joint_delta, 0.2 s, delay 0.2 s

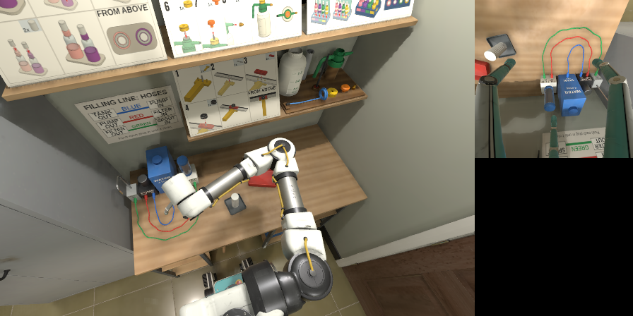R joints 87 19 -86 131 70 -97 51, 451 85 1152, 33 8 -94, 48 84 24, 175, tips 0 -96 200, 83 48 200, -83 48 200. Torso joints 506. Camera 43 -26 2018, 51 -16 -84, -31 -95 0

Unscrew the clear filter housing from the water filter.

R510528510461508508435500t500500500i500500500m500500500
